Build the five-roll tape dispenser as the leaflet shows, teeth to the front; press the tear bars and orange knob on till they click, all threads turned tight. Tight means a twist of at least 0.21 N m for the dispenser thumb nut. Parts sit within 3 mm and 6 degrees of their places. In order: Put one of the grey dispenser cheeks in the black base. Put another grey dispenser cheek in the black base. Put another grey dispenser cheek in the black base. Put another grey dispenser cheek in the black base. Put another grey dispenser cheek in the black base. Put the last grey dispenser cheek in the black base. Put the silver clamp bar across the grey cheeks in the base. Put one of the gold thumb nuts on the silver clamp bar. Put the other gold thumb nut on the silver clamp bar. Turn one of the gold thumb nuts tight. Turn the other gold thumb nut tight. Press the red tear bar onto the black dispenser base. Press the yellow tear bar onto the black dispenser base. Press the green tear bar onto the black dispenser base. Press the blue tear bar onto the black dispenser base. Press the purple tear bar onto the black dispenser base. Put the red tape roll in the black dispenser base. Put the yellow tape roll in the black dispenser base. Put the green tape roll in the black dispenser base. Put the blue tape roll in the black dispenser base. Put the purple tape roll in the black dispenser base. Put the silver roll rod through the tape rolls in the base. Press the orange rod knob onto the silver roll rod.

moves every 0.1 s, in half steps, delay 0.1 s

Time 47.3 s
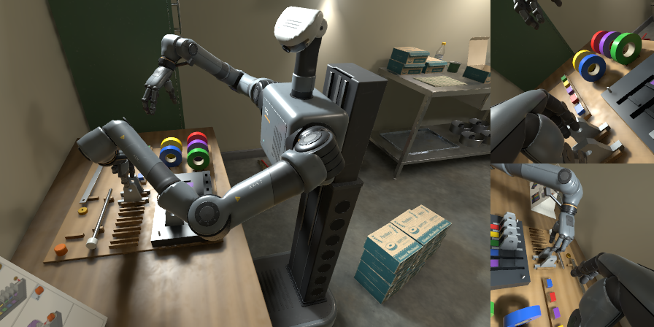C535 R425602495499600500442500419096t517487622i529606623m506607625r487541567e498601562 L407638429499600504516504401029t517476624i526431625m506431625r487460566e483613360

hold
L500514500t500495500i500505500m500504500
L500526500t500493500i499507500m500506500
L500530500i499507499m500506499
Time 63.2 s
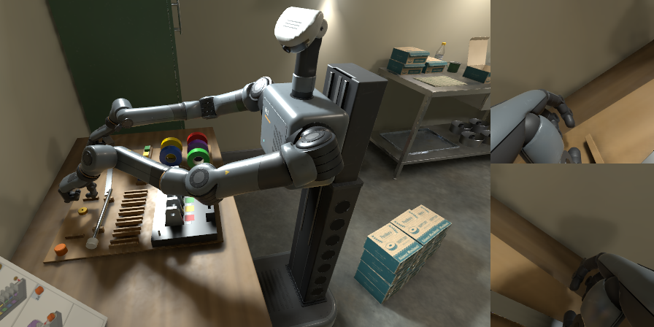C535 R353660500495600495401494484016t518524607i526569609m506544575r487540567e466619530 L365658428492598516599506516016t517476608i526431609m506456575r487460567e477613390

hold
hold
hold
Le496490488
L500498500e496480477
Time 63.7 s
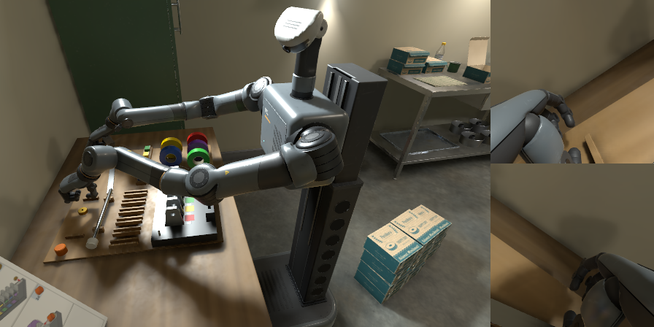C535 R353660500495600495401494484016t518524607i526569609m506544575r487540567e466619530 L365658428492598516599506516016t517477608i526431609m506456575r487460567e477613390

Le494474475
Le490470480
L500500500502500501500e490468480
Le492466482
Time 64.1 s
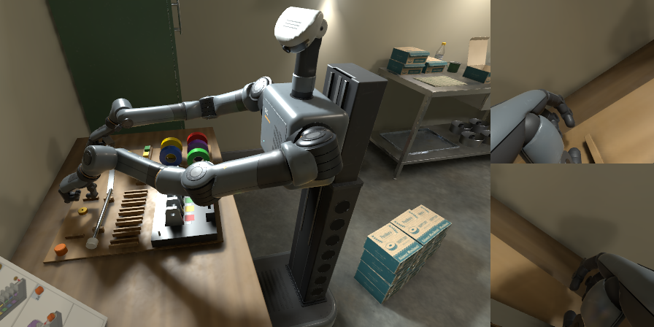C535 R353660500495600495401494484016t518524607i526569609m506544575r487540567e466619530 L365658428492598516599506516016t517477608i526431609m506456575r487460567e476608385

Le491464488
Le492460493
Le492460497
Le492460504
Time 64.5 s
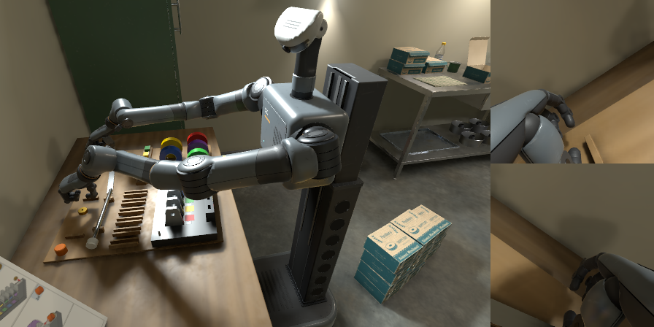C535 R353660499495600495401494484016t518524607i526569609m506544575r487540567e466619530 L364658428491598516599506516016t517477608i526431609m506456575r487460567e474600383

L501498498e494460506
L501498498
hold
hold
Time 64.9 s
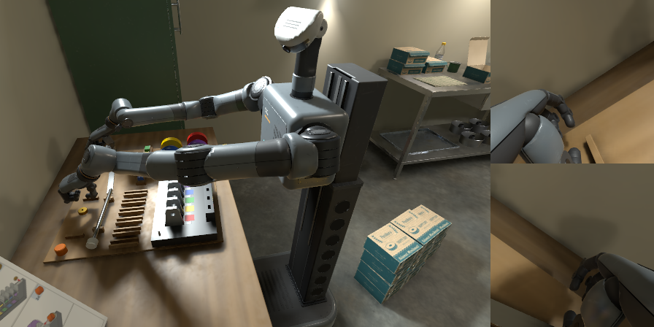C535 R353660500495600495401494484016t518524607i526569609m506544575r487540567e466619530 L365658428491598517599506516016t517477608i526431609m506456575r487460567e473593383

R504500512500496500500 L507496509500498500500
R509498529500490500500 L518494521500494500500
R517498553500482500500 L533494544498490499500
R520500569498478499500 L549496565498486499500
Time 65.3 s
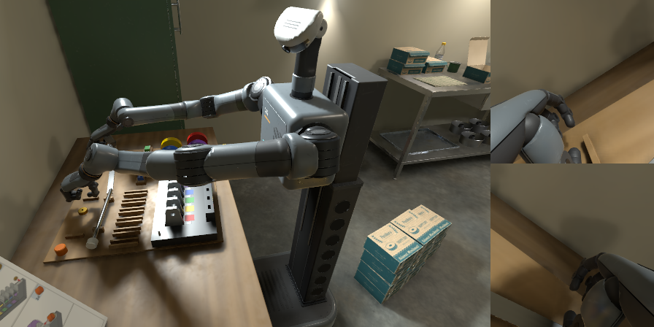C535 R354660502495600495402494481016t518524607i526569609m506544575r487540567e467619532 L366657430491598517598506518016t517477608i526431609m506456575r487460567e473592382

R516512555498484499500 L556498574498484499500e499480515
R509518529500492500500 L554504568498482499500
R503516510500496500500 L535512545500488500500
L518520521500496500500
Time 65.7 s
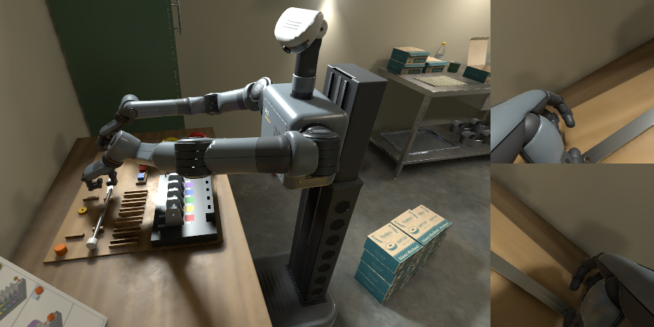C535 R357662513496600494405494469016t518524607i526569609m506544575r487540567e470618537 L377657444489598514595506530016t517477608i526431609m506456575r487460567e472589385

L504516506
L501506503
hold
hold
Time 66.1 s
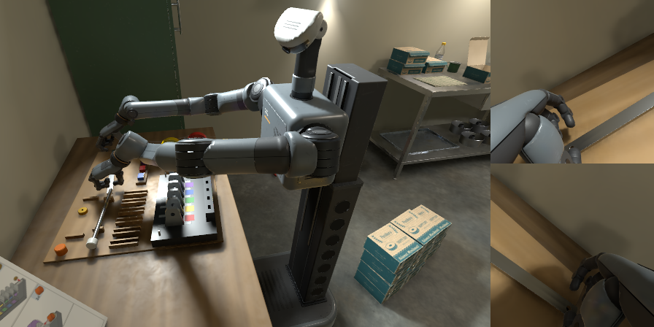C535 R357663513496600494405494469016t518524607i526569609m506544575r487540567e470618537 L379660447489598514595506531016t517477608i526431609m506456575r487460567e472590387

R501484498503500497500 L501488498497500497500
R501472496508500496500 L499480497489500494500
R503482497510502495500 L499484497477500487500
R505504498508502495500 L499496497468498482500
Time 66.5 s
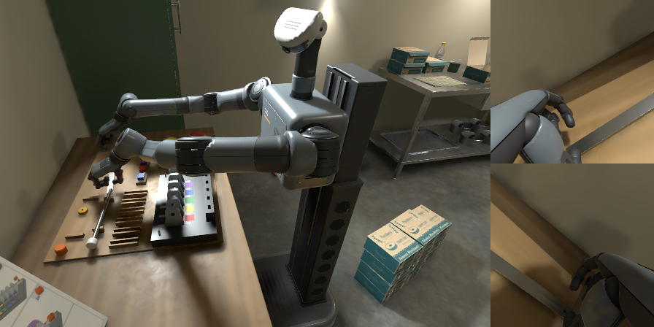C535 R357660513497600496405496468016t518524607i526569609m506544575r487540567e469617537 L379658447491599510595505531016t517477608i526431609m506456575r487460567e472589389

R503508499 L500510500476498485500
R500506500503500499500 L500520500486500491500
L501516498493500495500
hold
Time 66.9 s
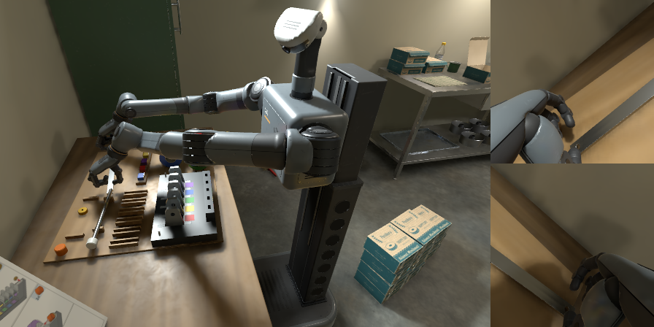C535 R358661513500600500405500469016t518524607i526569609m506544575r487540567e469616536 L380660446502600493595500531016t517477608i526431609m506456575r487460567e474593402

hold
hold
R500510500 L500510500
R500522500 L499520497499500502500
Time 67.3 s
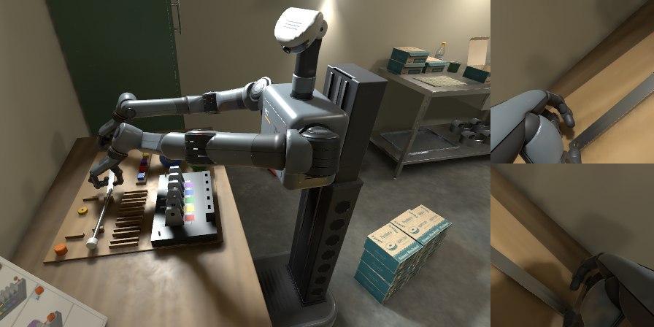C535 R358661513499600501405500469016t518524607i526569609m506544575r487540567e469616536 L380661446503600492595500531016t517477608i526431609m506456575r487460567e474593403

R502528501498500499500 L498524499
R500524500 L500522500
R500512500
L500502500
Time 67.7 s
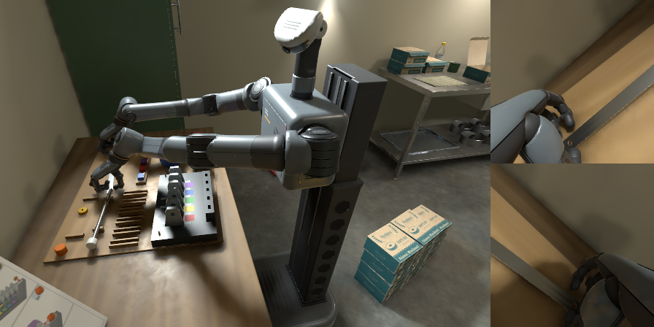C535 R358666513500600500405500469016t518524607i526569609m506544575r487540567e469618535 L380665446502600492595500531016t517477608i526431609m506456575r487460567e475597405

hold
R501500498
Rt500502500i500498500 Lt501497500i500503500
Rt500504500i500495500 L500502500t500494500i499505500
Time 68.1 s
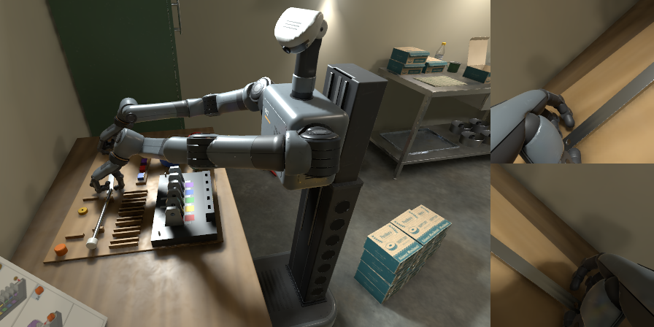C535 R358666513500600500405500469016t518524607i526569609m506544575r487540567e469618535 L380666446502600492595501532016t517477608i526431609m506456575r487460567e475597405

hold
Rt500503500i500495500 Li499505500
Rt500502500i500495500 Li499505500
Rt500502500i500495500 L501502498i499505500
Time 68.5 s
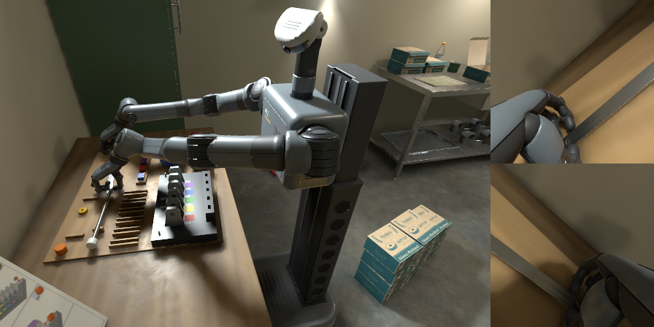C535 R358666513500600500405500469010t518528607i525563609m506544575r487540567e469618535 L380666446502600492595501531008t517472608i525437609m506456575r487460567e475597405

Rt500502500i500495500 Lt501502500i500501500
R500502500t500500499i500498499m500500499 Lt501497498i500504498m500500499r500500499
Rt501505498i500495497m500500497r500500498 Lt501492496i499507495m500500497r500500497
Rt501510496i499491495r500500497 Lt501489495i499510494
R500502500t501511496i499491495m500500497 Lm500500497r500500497
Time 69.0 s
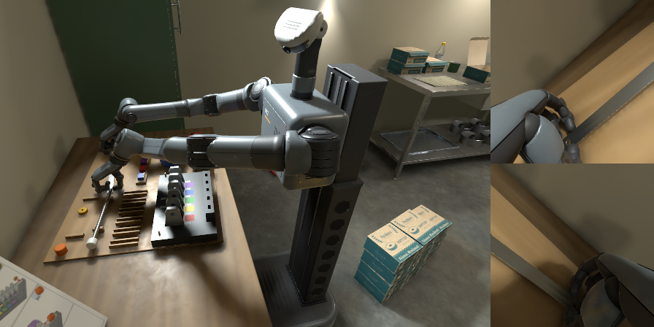C535 R358666513500600500405500469008t518528607i525560609m506544574r487540566e469618535 L380666445502600492595501532007t517472607i525439608m506456574r487460566e475597405

Rt501513495i499488494m500500497r500500497 Lt501488496i499512495m500500497r500500497
R500504500m500500497r500500497 Lm500500497r500500497
Rm500500497 L498502499m500500497r500500497
Rm500500497r500500497 L500504500
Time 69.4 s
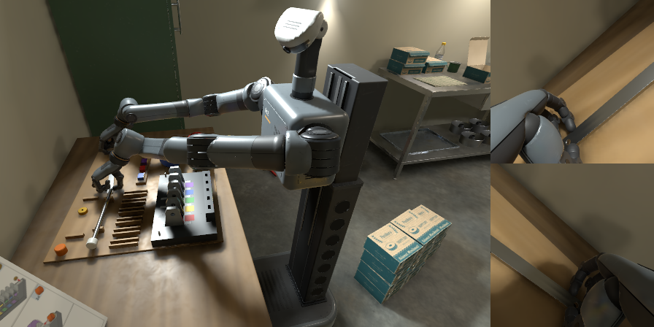C535 R358666513500600500405500470007t518529607i525561609m506544570r487540562e469618535 L380666445502600492595501532007t517471608i525440609m506456569r487460561e475597405

L500504500t501488495i499511494m500500497r500499497
Rm500500497r500501497
Lm500500497r500499498
Rm500500497r500501498
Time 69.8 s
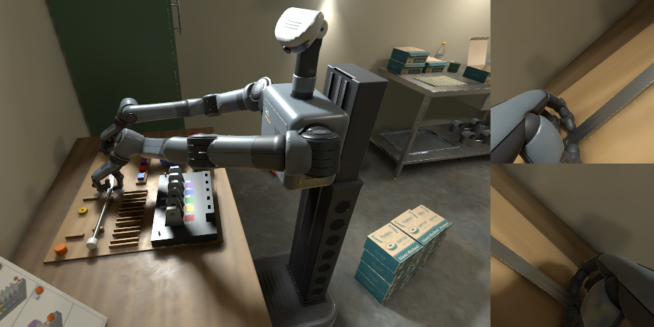C535 R358666513500600500405500470007t518529607i525561609m506544566r487541559e469618535 L380666445502600492595501532007t517471608i525440609m506456566r487459558e475597405

Lm500499498r500499499
hold
R499502502m500501499r500501499 L500502500
R499494502 L500494500
R498480499 L498482499
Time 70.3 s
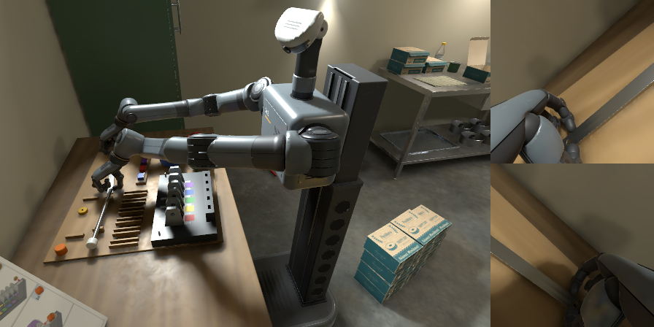C535 R358666513500600500405500470007t518529607i525561609m506544564r487542557e469618535 L380666445502600492595501532007t517471608i525440609m506455564r486458557e475597405

R501456498 L499458497
R506440494502500501500 L505442491
R523446472 L520448469500504500500
R542462449500502500500 L531462445501506498500e489442400
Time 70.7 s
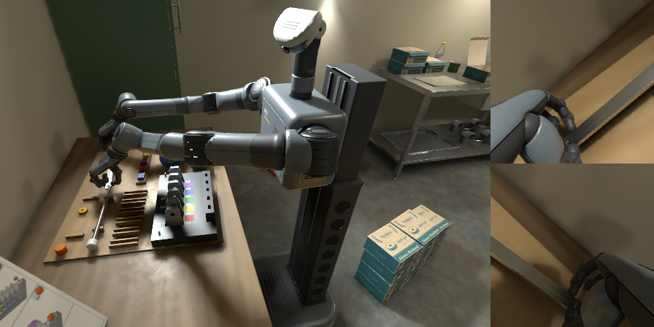C535 R358659512500600500405500470008t518529608i525560609m506545563r486543556e469616537 L380658445502600492595501532007t517471608i525440609m506455564r486458557e474592401

R552480434500504500500 L539478429501506498500e499446391
R556490429500504500500 L544490425501506498500e507462394
R557496429500504500500 L548498426501506498500e515470401
R555494431500504500500 L546496425500506500500e521474406
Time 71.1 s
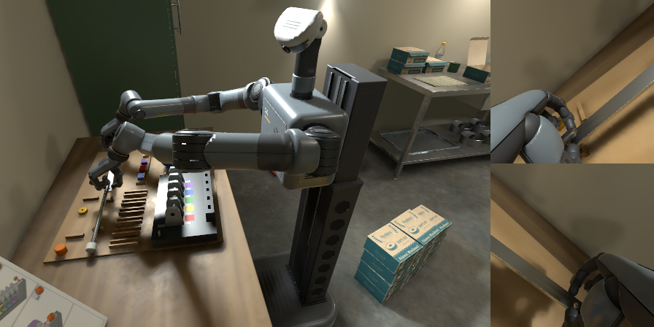C535 R368654499499600501404500473008t517529608i525560609m506545563r486543556e474617541 L388653432502600492596501529007t517471608i525440609m506455564r486458557e473582379

R557496429498504499500 L546496425500506500500e528476410
R556494429 L544496425501508498500e532478418
R556496429501502498500 L544496425501508498500e537480422
R556496429501504498500 L544496425501506498500e542482424
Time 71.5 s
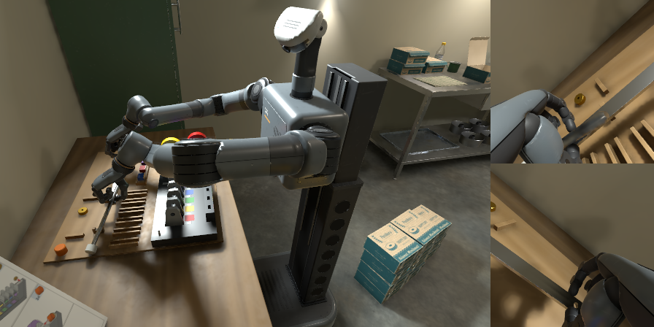C535 R380653484499600500403499477007t517529608i525560609m506545563r486543556e476621542 L397652416501600492597501524007t517471608i525440609m506455564r486458557e479576360

R556496429500504500500 L544496426501506498500e544484431
R557496431500504500500 L544496426501506498500e550484433
R559494432500504500500 L546494427500506500500e552486438
R562494435500504500500 L550496431500506500500e559488438
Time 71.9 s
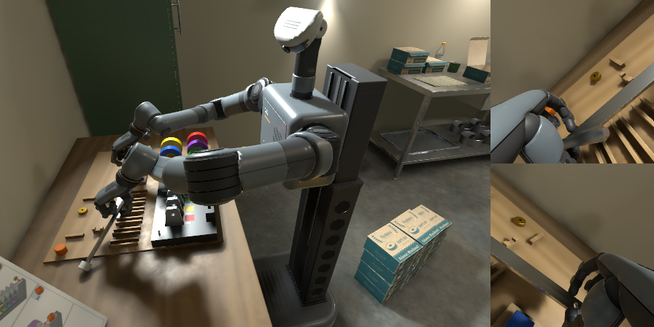C535 R392653468499600501402500481007t517529608i525560609m506545563r486543556e476625539 L407652399501600492598501521007t517471608i525440609m506455564r486458557e489573344

R568496446 L559496443500506500500e558490446
R576498460498502499500 L569498457e558490453
R584500479 L578500479499504497500e552492461
R588502498 L584500496e548492468
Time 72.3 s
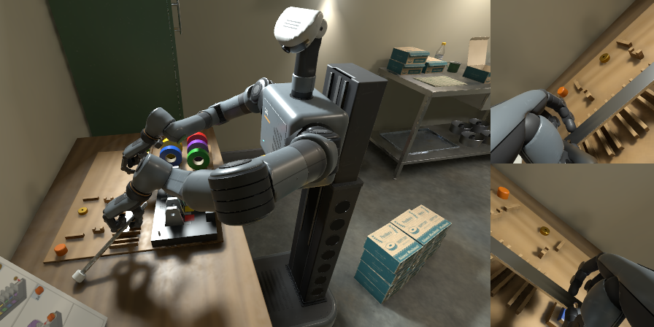C535 R407652456499600501401499484007t517529608i525560609m506545563r486543556e476629535 L419651387500600492598501518007t517471608i525440609m506455564r486458557e501570332

R582502508501498498500 L580500508
R571500511 L571502511
R550504510 L550504510
R528506506 L528506506
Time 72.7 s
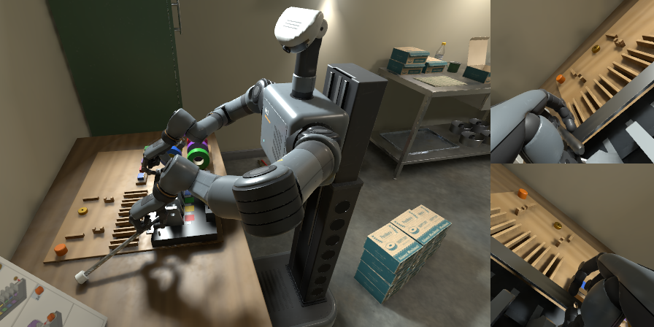C535 R424652456499600501401499485007t517529608i525560609m506545563r486543556e483631540 L436652387501600492599501517007t517471608i525440609m506455564r486458557e510570326

R512504502 L512504502
hold
hold
hold
